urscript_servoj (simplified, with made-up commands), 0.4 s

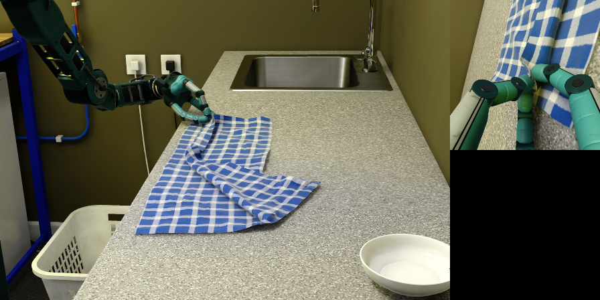R joints -26 29 52 -106 -106 -85, 532 -40 942, 19 -91 -38, -8 37 -93, 12, tips 0 3 149, 15 9 155, -20 12 152. Torso joints 691. Camera -425 -1362 1432, 57 75 -34, 79 -62 -3
servoj([-0.4514, 0.4996, 0.9036, -1.8486, -1.8499, -1.4823])
rq_move(234)
set_thumb([0.000, 0.003, 0.149])
set_index([0.015, 0.009, 0.155])
set_middle([-0.020, 0.012, 0.152])
set_torso([0.691])

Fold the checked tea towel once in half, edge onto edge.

servoj([-0.4651, 0.5244, 0.8999, -1.8126, -1.8791, -1.5649])
rq_move(236)
set_thumb([0.000, 0.007, 0.146])
set_index([0.008, 0.004, 0.152])
set_middle([-0.021, 0.012, 0.152])
